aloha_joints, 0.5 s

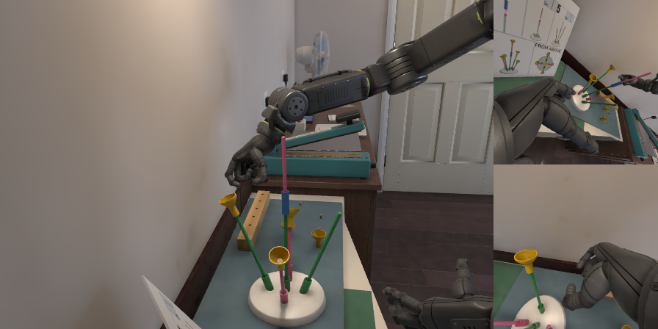R joints 28 53 -37 83 59 -46 61, 578 -330 180, 11 58 -80, 83 -49 -25, 19, tips 14 17 90, 14 62 92, 5 36 63, -8 33 56, -18 32 50. L joints -9 10 -4 106 71 -66 35, 397 50 191, -22 -96 -15, -88 13 45, 81, tips 13 10 103, 18 -89 104, 3 -90 105, -11 -90 102, -24 -88 86. Torso joints 891. Base. Camera 678 455 533, -12 -93 -36, -99 15 -5
[-0.157, 0.178, -0.063, 1.854, 1.241, -1.158, 0.618, 1.00, 0.013, 0.010, 0.103, 0.018, -0.089, 0.104, 0.003, -0.090, 0.105, -0.011, -0.090, 0.102, -0.024, -0.088, 0.086, 0.490, 0.923, -0.641, 1.452, 1.025, -0.804, 1.066, 0.24, 0.014, 0.017, 0.090, 0.014, 0.062, 0.092, 0.005, 0.036, 0.063, -0.008, 0.033, 0.056, -0.018, 0.032, 0.050, 0.891, 0.000, 0.000, 0.000]

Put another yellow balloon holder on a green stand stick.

[-0.155, 0.178, -0.063, 1.852, 1.240, -1.158, 0.618, 1.00, 0.013, 0.010, 0.103, 0.018, -0.089, 0.104, 0.003, -0.089, 0.105, -0.011, -0.090, 0.102, -0.024, -0.088, 0.086, 0.094, 1.095, -0.485, 1.545, 0.778, -0.523, 1.390, 0.24, 0.014, 0.017, 0.091, 0.013, 0.062, 0.092, 0.005, 0.036, 0.062, -0.008, 0.034, 0.055, -0.017, 0.032, 0.050, 0.891, 0.000, 0.000, 0.000]
